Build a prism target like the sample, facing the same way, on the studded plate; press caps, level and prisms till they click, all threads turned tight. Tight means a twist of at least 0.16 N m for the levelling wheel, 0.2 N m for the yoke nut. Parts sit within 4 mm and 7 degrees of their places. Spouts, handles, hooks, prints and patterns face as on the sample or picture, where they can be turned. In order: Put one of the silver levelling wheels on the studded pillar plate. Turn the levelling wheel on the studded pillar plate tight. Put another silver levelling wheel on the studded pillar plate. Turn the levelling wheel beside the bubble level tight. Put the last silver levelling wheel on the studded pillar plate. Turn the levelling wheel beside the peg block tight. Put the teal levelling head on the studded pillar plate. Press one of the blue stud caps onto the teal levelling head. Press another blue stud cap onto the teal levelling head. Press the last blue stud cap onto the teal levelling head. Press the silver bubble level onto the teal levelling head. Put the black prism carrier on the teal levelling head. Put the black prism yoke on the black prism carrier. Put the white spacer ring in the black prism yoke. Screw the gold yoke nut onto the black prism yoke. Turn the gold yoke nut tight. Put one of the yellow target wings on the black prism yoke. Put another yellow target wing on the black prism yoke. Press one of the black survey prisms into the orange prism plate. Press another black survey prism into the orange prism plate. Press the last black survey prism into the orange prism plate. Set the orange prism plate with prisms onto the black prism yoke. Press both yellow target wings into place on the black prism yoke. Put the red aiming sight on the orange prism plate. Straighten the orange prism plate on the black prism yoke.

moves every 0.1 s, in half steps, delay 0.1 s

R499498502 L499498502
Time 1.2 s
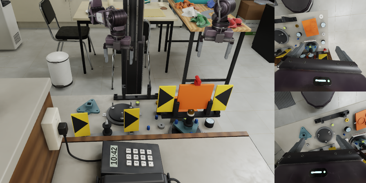C536 R482629488500600500599500488110e448597570 L589611472500600500599500488110e603494530

hold
L503498503498500500500
L511500503496500499500
L519504504496498499500e517516510
L526508506494498499500e525524517
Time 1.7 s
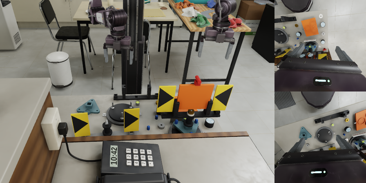C536 R482629488500600500599500488110e448596569 L590611471500600499599500488110e604495531

L535512510492496500500e528526524
L542514512492496500500e531532527
L545518516491496498500e535538533
L548524521491496498500e536544539
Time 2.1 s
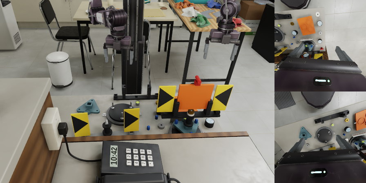C536 R482629488500600500599500488110e448597569 L598614473500600494600499491110e611500538

L550530527491496498500e536552545
L549536531493496496500e532556546
L545544541495496495500e528562549
L540548546495496497500e526568555
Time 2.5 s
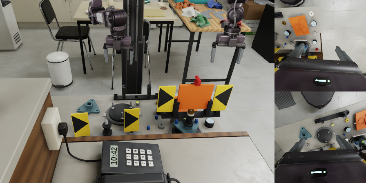C536 R482629488500600500599500488110e448597569 L608620477502599488600498493110e619512549

L532554554497496497500e520572557
L522556558499498496500e511572555
L513560563503498497500e504574557
L503562565506500499500e496576552
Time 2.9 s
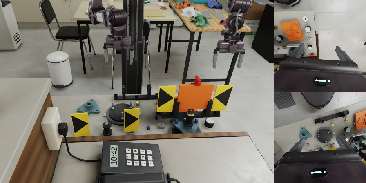C536 R482629488500600500599500488110e448596569 L617634488505599486600495496110e624529563

L489562564506502499500e490574552
L481562564506502501500e485570547
L473558558506502501500e477570543
L466554554507504502500e472570538
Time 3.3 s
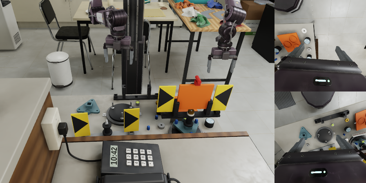C536 R482629488500600500599500488110e448596569 L616649502505599490600495495110e622546575

L460548549507506502500e471564532
L461542542507504502500e471556526
L461536536507504502500e470550522
L464530531507506502500e473540517
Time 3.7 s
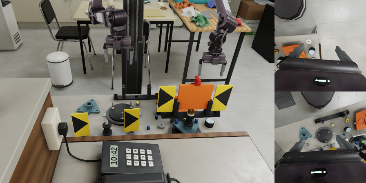C536 R482629488500600500599500488110e448597569 L608660513503600496600497492110e615560583

L469524526505504503500e478530512
L476516518503502503500e483524508
L484508512e489516505
L493502506500502500500e494508499
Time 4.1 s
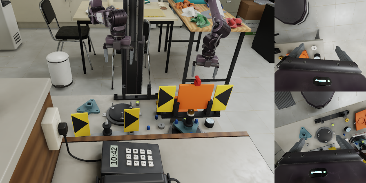C536 R482629488500600500599500488110e448596569 L601666518500600500599500488110e610567587

hold
L499498502500500500500
hold
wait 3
L499496504
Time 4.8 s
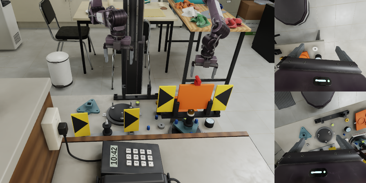C536 R482629488500600500599500488110e448596569 L600667518500600500599500488110e609568587

hold
hold
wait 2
Re492500494
hold
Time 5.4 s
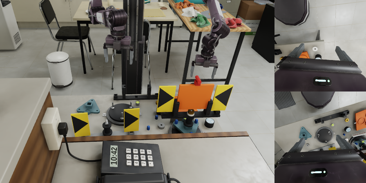C536 R482629488500600500599500488110e448596569 L600667519500600500599500488110e610567587

Re486498491
hold
hold
hold
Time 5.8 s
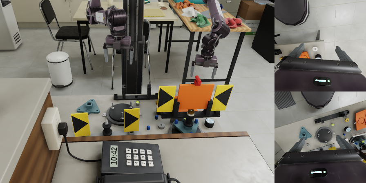C536 R482629488500600500599500488110e445596568 L600667519500600500599500488110e610567587

B501500500
B506498503
B515496508
L496498499 B525494513
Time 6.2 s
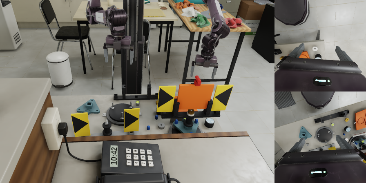C536 R482629487500600500599500489110e445596567 L600667518500600500599500488110e609567587

B534492516
B541490520
B546489523
B548489524
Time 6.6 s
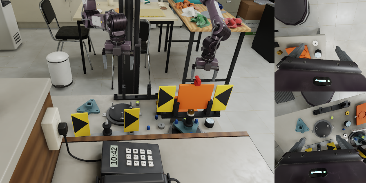C536 R483629470500600500600500494110e441596551 L598667508500600500600500494110e605568578

B549489524
B547489524
B544490523
B538491519
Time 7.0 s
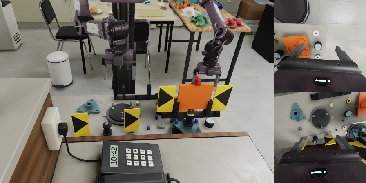C536 R485629448500600500600500502110e438596525 L598667495500600500600500501110e598567566

B531492515
B523494512
B514497507
hold
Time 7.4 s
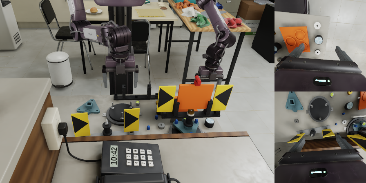C536 R487629436500600500600500506110e436596509 L598667487500600500600500506110e595567557

hold
hold
hold
hold
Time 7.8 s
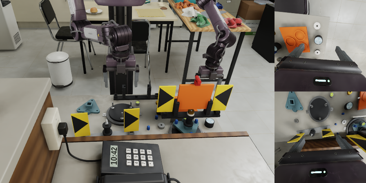C536 R488629437500600500600500506110e436596508 L598667488500600500600500506110e595567557

hold
hold
hold
hold
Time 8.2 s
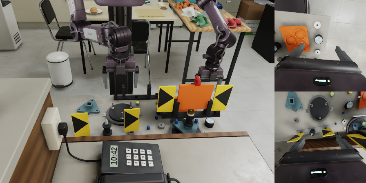C536 R487629435500600500600500506110e437596507 L598667487500600500600500506110e595567556

hold
R505514519500500500460
R511532536500498500460
R512550549500488500460
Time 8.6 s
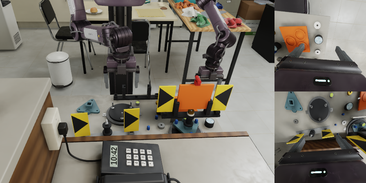C536 R489632438500600500600500507110e436597508 L598667487500600500600500506110e595567556

R507564554500474500460
R493568547500466498460
R476564535500464498468
R462558522500464500500
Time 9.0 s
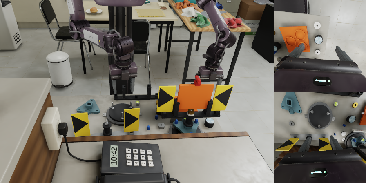C536 R489646449500600500596500527058e432599517 L598667487500600500600500506110e595567556

R456552513500464500500
R453546509500464500500
R450542506500464500500
R447538503500464500500
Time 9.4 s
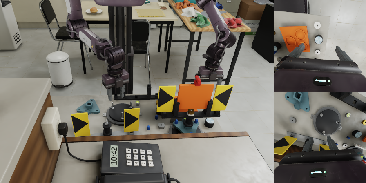C536 R479657451500600500585500552048e427599524 L598667487500600500600500506110e595567556

R447534501500464498500
R446532499500466498500
R444532497500464500500
R443532495498464500500
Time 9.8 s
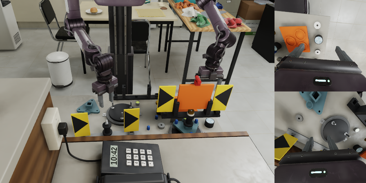C536 R467665451500600500567500574048e424599528 L598667487500600500600500506110e595567556

R441530494498464500500
R438530492500464500500
R436532493500464500500
R434532489500466500500
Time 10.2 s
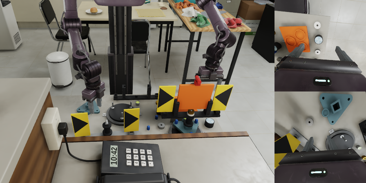C536 R454673449500600500544500590048e419599528 L598667487500600500600500506110e595567556

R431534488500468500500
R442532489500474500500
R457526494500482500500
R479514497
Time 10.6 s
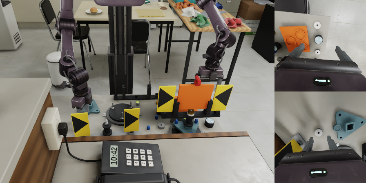C536 R441680446500600500522500597048e414598525 L598667487500600500600500506110e595567556

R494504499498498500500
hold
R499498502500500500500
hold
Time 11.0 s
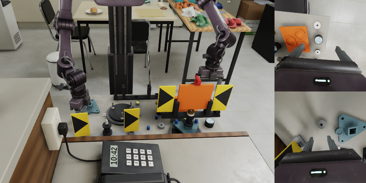C536 R440681446500600500520500598048e412598524 L598667487500600500600500506110e595567556

R497498503
R487494507500492500500
R478490510500484500500
R468488514500476500500
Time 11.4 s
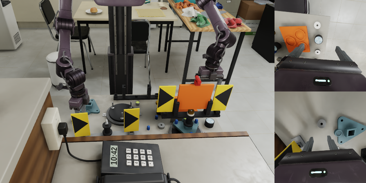C536 R438680446500600500516500599048e412598525 L598667487500600500600500506110e595567556

R463486517500470500500
R461490518500468498500
R464500515500468498500
R476512512500476500500
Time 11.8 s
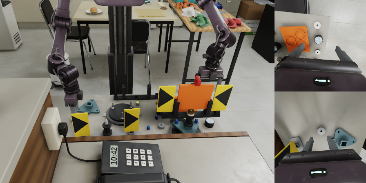C536 R430678450500600500493500600048e408597528 L598667487500600500600500506110e595567556

R485520508500484500500
R493512504500492500500
hold
R500500502
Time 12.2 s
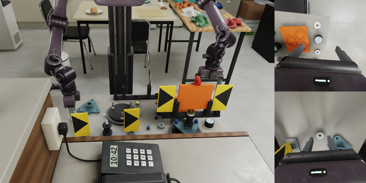C536 R427681451500600500482500598048e403596527 L598667487500600500600500506110e595567556

R500500502500500500500
hold
R498506500500506500500
R498516500500514500500
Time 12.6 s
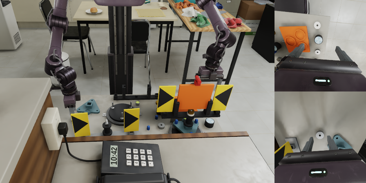C536 R428681451500600500483500599048e403596527 L598667487500600500600500506110e595567556

R498528500500516500500
R498538500500514500500
R500536500500510500500
R498526500
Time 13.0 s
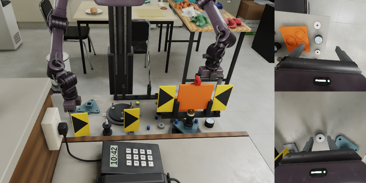C536 R428688450500600500494500600048e403596525 L598667487500600500600500506110e595567556

R498514500
R499504502
hold
hold
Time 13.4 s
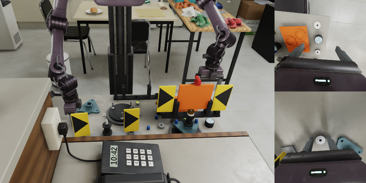C536 R428691450500600500495500600048e403596524 L598667487500600500600500506110e595567556

hold
hold
R497498503
hold
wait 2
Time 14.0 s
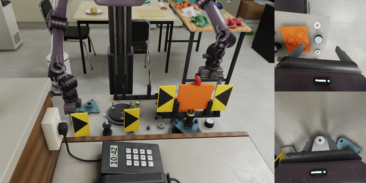C536 R428691451500600500495500600048e403596524 L598667487500600500600500506110e595567556

R498500500500500498460
R498500500500500498460
R499500502500500500460
R499498502500500500460
R498498500500500500468
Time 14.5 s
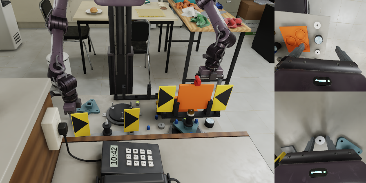C536 R428691451500600500495500600032e403596524 L598667487500600500600500506110e595567556

hold
R505490505500492500500
R519472510500482500500
R537458518500466500500
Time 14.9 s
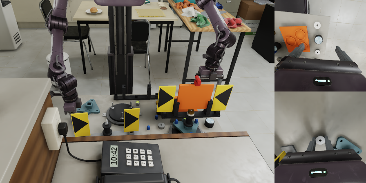C536 R428690451500600500492500600029e403596524 L598667487500600500600500506110e595567556

R558450527500450500500
R571450530500440500500
R575456531500434500500
R573460530500432500500
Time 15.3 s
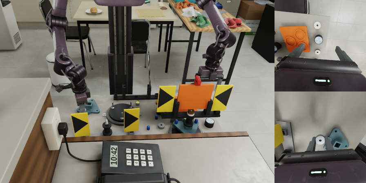C536 R440680456500600500458500591029e402595526 L598667487500600500600500506110e595567556

R573464530500434500500
R578466533500434498500
R583468535500432500500e534508486
R578478534500440500500
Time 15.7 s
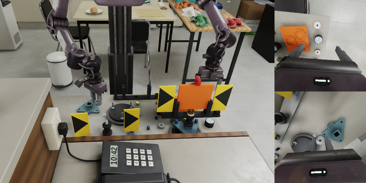C536 R458672463500600499418500557029e404596523 L598667487500600500600500506110e595567556

R573490530500450500500
R551508523502466500500
R521522509501486498500
R502522501500496498500
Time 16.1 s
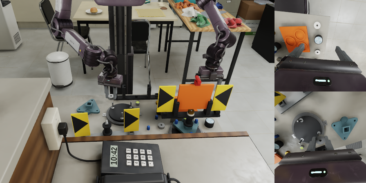C536 R473670469499600500402499522029e410597518 L598667487500600500600500506110e595567556

R496510499
hold
hold
hold
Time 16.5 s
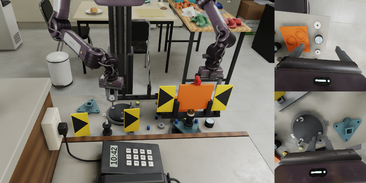C536 R474673469500600499402500520029e408596515 L598667487500600500600500506110e595567556

R500508500502500500500
R500518500
R498518500500500498500
R496512499
